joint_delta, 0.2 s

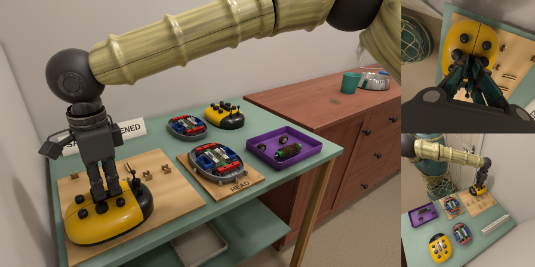R joints 127 16 59 91 -53 -74 -18, 750 51 902, 0 0 -100, 98 -22 0, 11. Torso joints 411. Camera 336 172 1244, 63 -60 -49, -69 -72 -1

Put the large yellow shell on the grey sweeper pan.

R521508509490515473508489
